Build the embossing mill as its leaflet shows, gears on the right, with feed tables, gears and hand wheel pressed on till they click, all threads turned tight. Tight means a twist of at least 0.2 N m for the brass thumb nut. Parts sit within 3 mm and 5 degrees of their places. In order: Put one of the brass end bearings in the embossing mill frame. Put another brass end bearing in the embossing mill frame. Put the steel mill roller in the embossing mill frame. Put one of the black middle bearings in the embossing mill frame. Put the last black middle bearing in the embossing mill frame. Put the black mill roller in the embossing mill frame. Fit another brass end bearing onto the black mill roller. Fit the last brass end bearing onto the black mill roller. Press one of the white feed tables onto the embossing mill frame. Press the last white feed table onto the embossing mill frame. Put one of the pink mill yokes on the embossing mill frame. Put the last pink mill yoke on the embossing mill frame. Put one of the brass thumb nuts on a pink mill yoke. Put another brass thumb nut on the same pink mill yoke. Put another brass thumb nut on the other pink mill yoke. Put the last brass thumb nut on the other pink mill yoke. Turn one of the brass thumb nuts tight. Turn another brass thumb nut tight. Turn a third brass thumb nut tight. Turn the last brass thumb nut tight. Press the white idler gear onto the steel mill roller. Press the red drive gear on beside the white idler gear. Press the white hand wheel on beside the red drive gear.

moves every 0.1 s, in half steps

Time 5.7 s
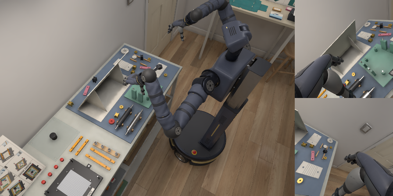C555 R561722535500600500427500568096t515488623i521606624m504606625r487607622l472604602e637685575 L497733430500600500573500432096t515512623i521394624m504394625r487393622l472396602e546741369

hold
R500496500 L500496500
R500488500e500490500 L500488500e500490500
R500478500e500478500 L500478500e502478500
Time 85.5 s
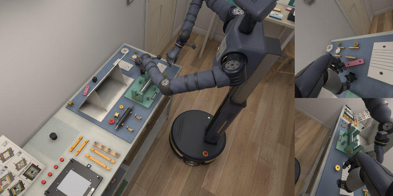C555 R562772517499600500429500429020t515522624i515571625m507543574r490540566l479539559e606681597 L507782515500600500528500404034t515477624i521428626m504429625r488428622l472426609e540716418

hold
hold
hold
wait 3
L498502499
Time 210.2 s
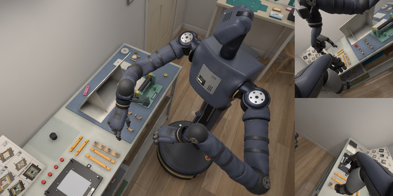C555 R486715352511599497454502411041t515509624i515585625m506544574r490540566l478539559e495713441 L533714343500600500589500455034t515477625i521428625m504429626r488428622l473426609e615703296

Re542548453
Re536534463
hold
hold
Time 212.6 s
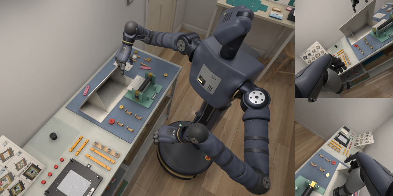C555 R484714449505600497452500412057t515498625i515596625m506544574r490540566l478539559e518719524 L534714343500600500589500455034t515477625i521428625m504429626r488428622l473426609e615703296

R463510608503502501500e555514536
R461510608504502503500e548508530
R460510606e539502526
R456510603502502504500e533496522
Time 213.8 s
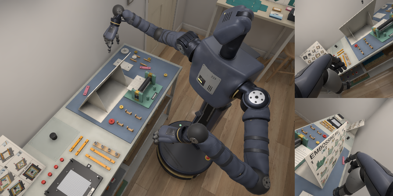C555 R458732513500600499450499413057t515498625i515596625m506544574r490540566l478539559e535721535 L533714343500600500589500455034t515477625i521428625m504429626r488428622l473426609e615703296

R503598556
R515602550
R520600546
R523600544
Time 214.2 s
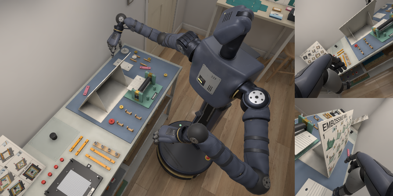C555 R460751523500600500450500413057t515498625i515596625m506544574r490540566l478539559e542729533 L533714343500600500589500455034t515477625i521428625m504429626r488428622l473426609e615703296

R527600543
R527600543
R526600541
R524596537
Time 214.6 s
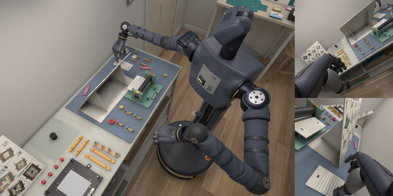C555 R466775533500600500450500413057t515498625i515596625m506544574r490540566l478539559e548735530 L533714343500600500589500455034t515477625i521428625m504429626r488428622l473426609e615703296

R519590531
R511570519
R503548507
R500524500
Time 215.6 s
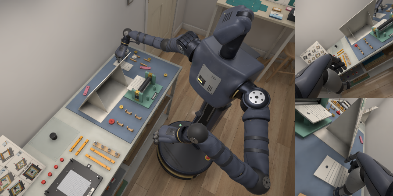C555 R468789536500600500450500414057t515498625i515596625m506544574r490540566l478539559e549738528 L533714343500600500589500455034t515477625i521428625m504429626r488428622l473426609e615703296

R502522499
R501526497
R500522500
R500514500
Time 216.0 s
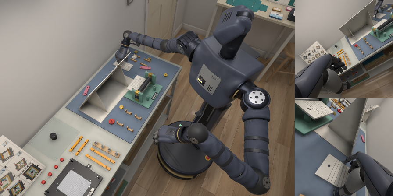C555 R469793536500600500450500414057t515498625i515596625m506544574r490540566l478539559e548739527 L533714343500600500589500455034t515477625i521428625m504429626r488428622l473426609e615703296

R500504500500500500500
R500500500
hold
Rt500503500i500495500
Rt500504500
Rt500504500i500494500
Rt500504500i500494500
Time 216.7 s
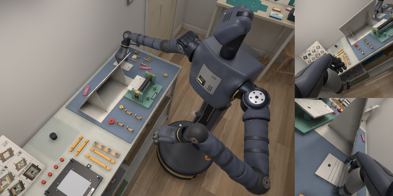C555 R468794536500600500450500414051t515502625i515591625m506544574r490540566l478539559e548739527 L533714343500600500589500455034t515477625i521428625m504429626r488428622l473426609e615703296

Rt500504500i500494500
Rt500501500i500499500
Rt500513500i500486500m500500499r500500499l501500499
Rt501527498i502473498m500500497r500500497l501500497
Rt502538495i503462494
Rm500500497r500500497
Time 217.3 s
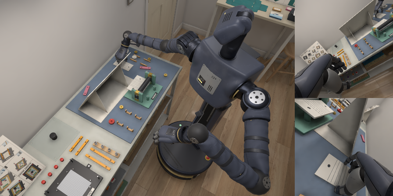C555 R468793536499600500450500414039t515508625i515582625m506544572r490540564l479539557e548739527 L534714343500600500589500455034t515477625i521428625m504429626r488428622l473426609e615703296

Rt502531495m500500497r500500497l500500498
Rt502530494i503471493m500500497l500500498
Rt502532494i503470493m500500497r500500497l500501498
Rt502533493i503469492m500500497r500500497l500501498
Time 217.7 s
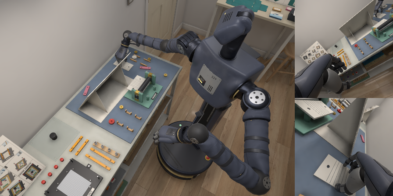C555 R468793536500600500450500413036t515511625i515580625m506544568r490540561l479540555e548739527 L534714343500600500589500455034t515477625i521428625m504429626r488428622l473426609e615703296

Rt503534493i504468492m500500497l500501498
R501506502i504467492m500500497r500501497l500501498
R501490502
R506470499499498498500m500501498l500501498
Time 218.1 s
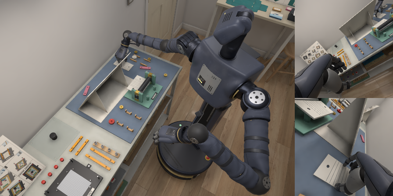C555 R468793536500600500450500414036t516511625i516580626m506544564r490541557l478541552e548739527 L533714343500600500589500455034t515477625i521428625m504429626r488428622l473426609e615703296

R521440492500490500500r500501499
R538418486500482500500
R550408480501476497500e537478527
R556408478501474497500m500500499r499501499e535476527
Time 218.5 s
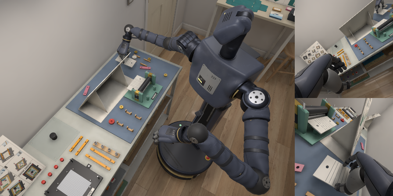C555 R475777534500600500460501408037t516510625i516580626m506545563r490542556l478542551e554736531 L533714343500600500589500455034t515477625i521428625m504429626r488428622l473426609e615703296

R559408479498472496500e537468531
R562412477498474496500e544450541
R566420466499484498500e555454536
R571432455499494498500e562480515
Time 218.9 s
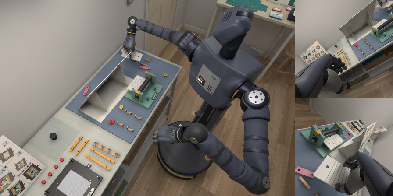C555 R488759528501600501476501403037t516510625i516580626m506545562r490542556l478542551e565728538 L533714343500600500589500455034t515477625i521428625m504429626r488428622l473426609e615703296

R579448442499506498500e570510493
R581462433497516499500e580524477
R578476427498522501500e585528468
R575484424498518501500
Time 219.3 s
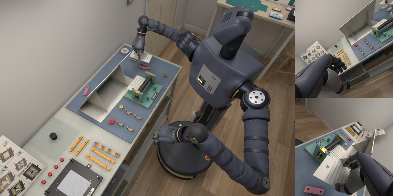C555 R503751517501600501469501405037t516510625i516580626m506545562r490542556l478542551e581731535 L533714343500600500589500455034t515477625i521428625m504429626r488428622l473426609e615703296

R566490420499498498500
R555494420501480497500
R541496432501468497500
R528498442501462497500
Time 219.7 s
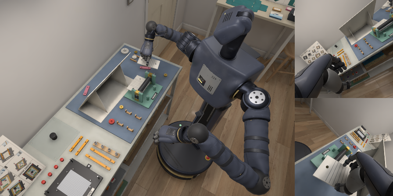C555 R516749500501600502473502404037t516510625i516580626m506545562r490542556l478542551e589733531 L534714343500600500589500455034t515477625i521428625m504429626r488428622l473426609e615703296

R520498453501460497500
R515498457501462497500
R514498460500462496500
R513498463500462496500
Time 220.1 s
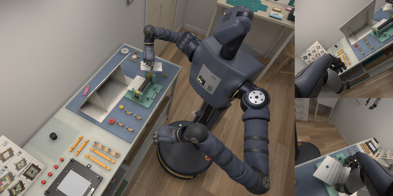C555 R521748489503600504505504400037t516510625i516580626m506545562r490542556l478542551e582731535 L533714343500600500589500455034t515477625i521428625m504429626r488428622l473426609e615703296

R511498464501462497500
R510498464501462497500e457474525
R509500467501462497500e453458531
R510500466501464497500e450462526
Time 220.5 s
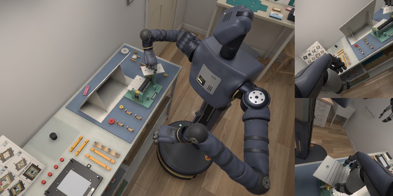C555 R523748483503600506530505405037t516510625i516580626m506545562r490542556l478542551e572725540 L533714343500600500589500455034t515477625i521428625m504429626r488428622l473426609e615703296

R510500466501464497500
R510500464501462497500
R510504464501462497500
R508508465502462499500
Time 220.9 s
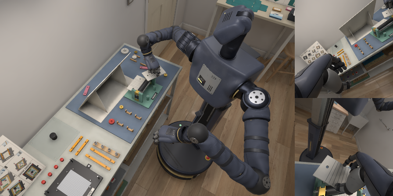C555 R526749474503600509558505419037t516510625i516580626m506545562r490542556l478542551e559720542 L533714343500600500589500455034t515477625i521428625m504429626r488428622l473426609e615703296

R508512465502464499500
R507518463501464497500
R506530462499466498500
R502540463499468498500
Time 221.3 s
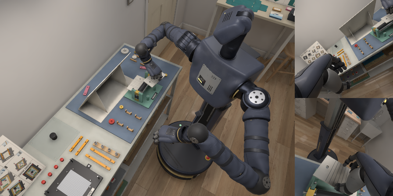C555 R527753467502599511578506437037t516510625i516580626m506545562r490542556l478542551e542714541 L533714343500600500589500455034t515477625i521428625m504429626r488428622l473426609e615703296

R499556470499476498500
R493570477500484500500
R490576485500488500500
R488570493498492501500
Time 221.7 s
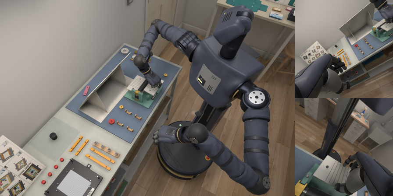C555 R526767462501599512586505450037t516510625i516580626m506545562r490542556l478542551e529708538 L533714343500600500589500455034t515477625i521428625m504429626r488428622l473426609e615703296

R488554499
R492538502
R495520503
hold
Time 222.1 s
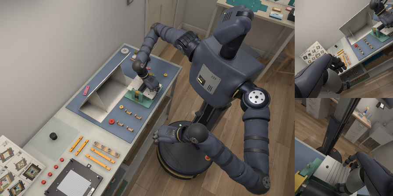C555 R524776462501599511587505451037t516510625i516580626m506545562r490542556l478542551e530713536 L533714343500600500589500455034t515477625i521428625m504429626r488428622l473426609e615703296

hold
hold
hold
R497504499502498499500
R494508496
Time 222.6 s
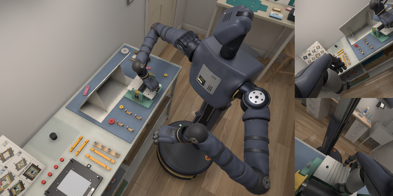C555 R524776462501599512587505451037t516510625i516580626m506545562r490542556l478542551e530713536 L533714343500600500589500455034t515477625i521428625m504429626r488428622l473426609e615703296

hold
hold
hold
hold
hold
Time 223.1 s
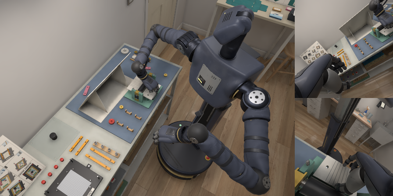C555 R523777461501599512587505451037t516510625i516580626m506545562r490542556l478542551e529715535 L533714343500600500589500455034t515477625i521428625m504429626r488428622l473426609e615703296

R500502500503500501500
R500506500
R500506500500500500500
R500506500499500498500
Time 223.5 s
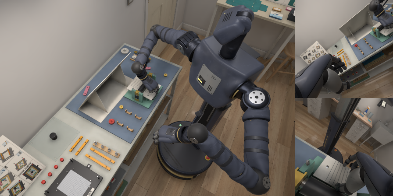C555 R523778462501599513587506452037t516510625i516580626m506545562r490542556l478542551e529715535 L533714343500600500589500455034t515477625i521428625m504429626r488428622l473426609e615703296

R501506502498500496500
R499506503498500496500
hold
hold
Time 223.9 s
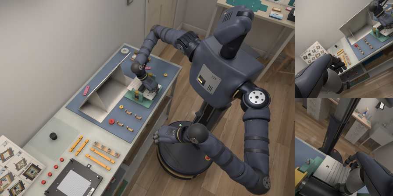C555 R523778462503599512587503451037t516510625i516580626m506545562r490542556l478542551e529716535 L534714343500600500589500455034t515477625i521428625m504429626r488428622l473426609e615703296

hold
R498508501t501529495i502473494r500501500
R499512503t501524496i502477495
R499518503t500521497i501480496
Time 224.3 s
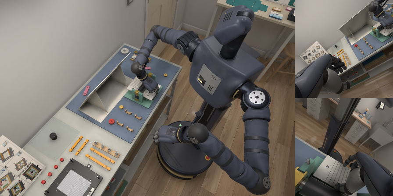C555 R523779462503599512587503452038t516510625i516580626m506545562r490543556l478542551e530716535 L534714343500600500589500455034t515477625i521428625m504429626r488428622l473426609e615703296

R499520503t500519497i501483497
R497524504t500518498i501485498
R496526506t500517498i501487498
R496526506t500517499i501488499
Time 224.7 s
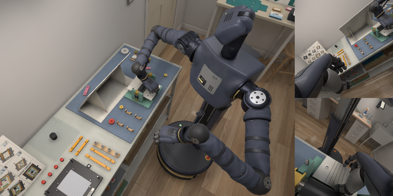C555 R524779461502599512587504452039t516507625i516578625m506545562r490543556l478542551e530717534 L534714343500600500589500455034t515477625i521428625m504429626r488428622l473426609e616703296

R495528507t500517499i501489499
R495530507t500516499
Ri501490500
Ri500491500
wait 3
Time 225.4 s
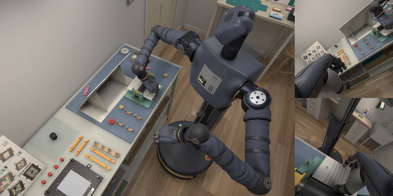C555 R524779461502599511587503452040t516506625i516577625m506545562r490543556l478542551e530717534 L534714343500600500589500455034t515477625i521428625m504429626r488428622l473426609e616703296

R497502504t499515499i500492500m500500501l500500501
R498496505t499511499i500498500m500499505r500498504
R503476501t500504499i500503500m500501507r500496505l501499504
R503450496500502500500t500501499i500505500m500499509r500498508l501498505
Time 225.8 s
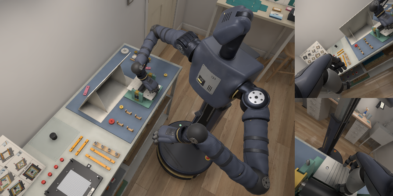C555 R524778462503599512587504451034t515512624i515578625m507544567r490541559l478542552e529715535 L533715343500600500589500455034t515477625i521428625m504429626r488428622l473426609e615703296

R488434488498508501500t500497500i500506500m500499507r500499506l501498507
R466436481498516501500r500501504
R443438474499524498500i500501500r500500502l500499503
R429440472499528498500
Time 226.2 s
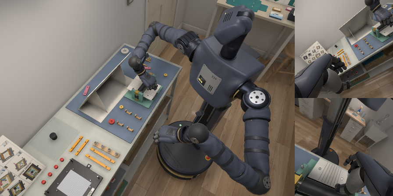C555 R517764458504599511581503442039t515509624i515584625m506543574r490540565l479539559e525710535 L534714343500600500589500455034t515477625i521428625m504429626r488428622l473426609e615703296

R424438470498530501500
R423434468498532501500
R424432466498532501500
R424434466498532501500
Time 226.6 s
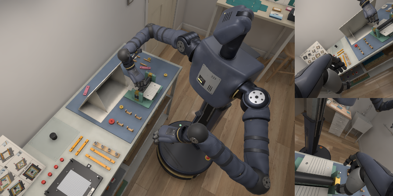C555 R503751452506599509568503427039t515509624i515584625m506543574r490540566l478539559e518711529 L533714343500600500589500455034t515477625i521428625m504429626r488428622l473426609e615703296

R422436466501534502500
R421436469501534502500
R431442476499536503500
R440452482498536501500
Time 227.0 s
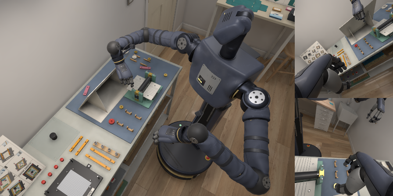C555 R485736444507600507545503411039t515509624i515584625m506543574r490540566l478539559e511712522 L533714343500600500589500455034t515477625i521428625m504429626r488428622l473426609e615703296

R447460487499536503500
R452464492499538503500
R457468494499538503500
R458472496499538503500
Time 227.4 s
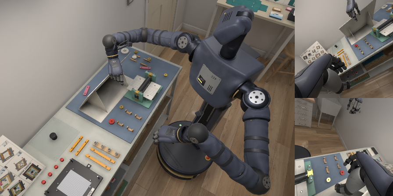C555 R474728442508600504518503402039t515509624i515584625m506543574r490540566l478539559e508710520 L533714343500600500589500455034t515477625i521428625m504429626r488428622l473426609e615703296

R461472497499538503500
R463474498499538503500
R464476499499536503500
R464478499499536503500
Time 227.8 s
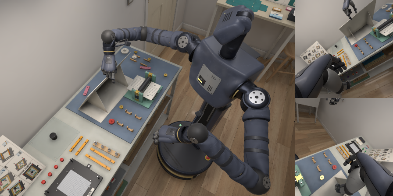C555 R467723442507600502494502400039t515509624i515584625m506543574r490540566l478539559e507708520 L533714343500600500589500455034t515477625i521428625m504429626r488428622l473426609e615703296

R465478501502538504500
R467478500502538504500
R467478500499538503500
R467478500499536503500
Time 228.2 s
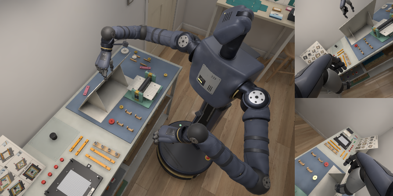C555 R458718442506600500463502407039t515509624i515584625m506543574r490540566l478539559e506706519 L533714343500600500589500455034t515477625i521428625m504429626r488428622l473426609e615703296

R464482499501536502500
R464486499501538502500
R462488500499538503500
R462488500499538503500
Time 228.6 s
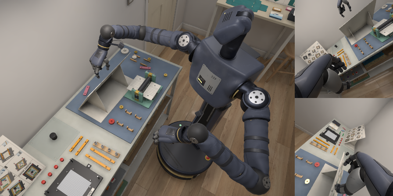C555 R450714442505600499439502421039t515509624i515584625m506543574r490540566l478539559e504705517 L533714343500600500589500455034t515477625i521428625m504429626r488428622l473426609e615703296

R462492498501538502500
R460496499501536502500
R458498500501536502500
R457500498502538504500
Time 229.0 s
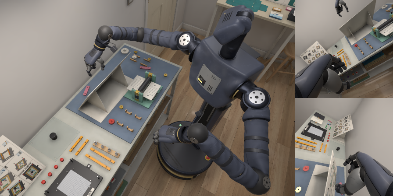C555 R442713441503600498420501440039t515509624i515584625m506543574r490540566l478539559e501705512 L533714343500600500589500455034t515477625i521428625m504429626r488428622l473426609e615703296

R455504499504538503500
R455508499503536501500
R453510498501538502500
R451514499501538502500
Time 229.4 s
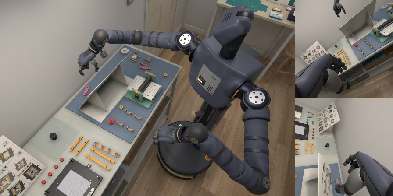C555 R432715441502600498406501465039t515509624i515584625m506543574r490540566l478539559e497706505 L533714343500600500589500455034t515477625i521428625m504429626r488428622l473426609e615703296

R451516499501536502500
R453516503503536501500
R459514511504538503500
R467514523502538504500
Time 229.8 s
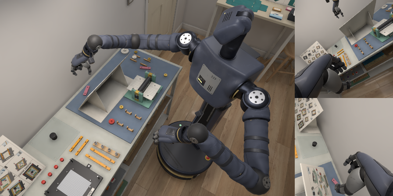C555 R421718442501600499400501492039t515509624i515584625m506543574r490540566l478539559e493707498 L533714343500600500589500455034t515477625i521428625m504429626r488428622l473426609e615703296

R484510545501536502500
R504504569503532501500
R526496583501522502500
R541492582500510500500
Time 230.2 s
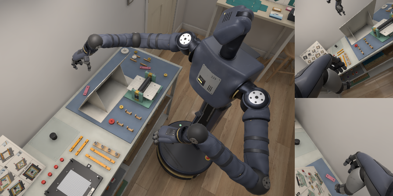C555 R421719455500600500401500514039t515509624i515584625m506543574r490540566l478539559e496707504 L533714343500600500589500455034t515477625i521428625m504429626r488428622l473426609e615703296

R540492565
R527494543
R512498516
hold
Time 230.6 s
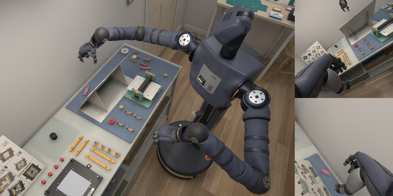C555 R427718465500600500401500516039t515509624i515584625m506543574r490540566l478539559e502704515 L534714343500600500589500455034t515477625i521428625m504429626r488428622l473426609e615703296

R499500498
hold
hold
hold
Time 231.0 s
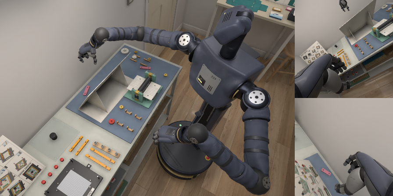C555 R427718465500600500401500515039t515509624i515584625m506543574r490540566l478539559e502704515 L533714343500600500589500455034t515477625i521428625m504429626r488428622l473426609e615703296

hold
R501500502
hold
hold
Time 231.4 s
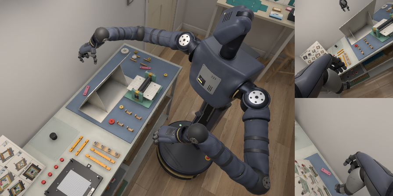C555 R427718465500600500401500515039t515509624i515584625m506543574r490540566l478539559e502704515 L533714343500600500589500455034t515477625i521428625m504429626r488428622l473426609e615703296

hold
Ri500501500m500500501
Rt500495501i501507501m499501512r500499505l501500501
Rt500487501i503512501m498512533r499501525l501498514
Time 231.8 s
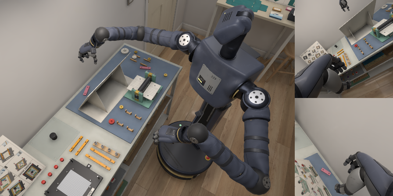C555 R427718465500600500401500515042t515508625i515586626m506543577r490540567l479539560e502704515 L533714343500600500589500455034t515477625i521428625m504429626r488428622l473426609e615703296

Rt500482499i505517499m498542546r498527550l499510538
Rt500485498i505512499m498554537r498558549l494542546
Rt500491498i503509498m500544516r499558528l493562527
Rm500526502r500535506l494552504
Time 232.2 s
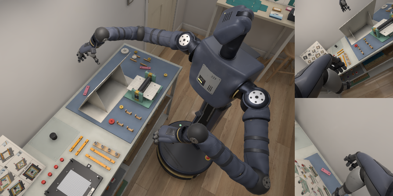C555 R427718465500600500401500515095t515489623i521604625m504594626r488589624l474576609e502704515 L533714343500600500589500455034t515477625i521428625m504429626r488428622l473426609e615703296

Rm500512500r500517498l499524495
Rr499510498l500508497
Rm500502500l500504498e502486508
Re501464517
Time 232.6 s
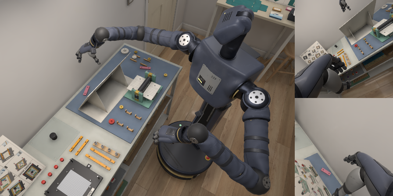C555 R427718465500600500401500515096t515488623i521602625m504606626r487606622l472602604e502703516 L533714343500600500589500455034t515477625i521428625m504429626r488428622l473426609e615703296

R500498500l500502499e504454522
Re504460518
Re506462517
Re504464513
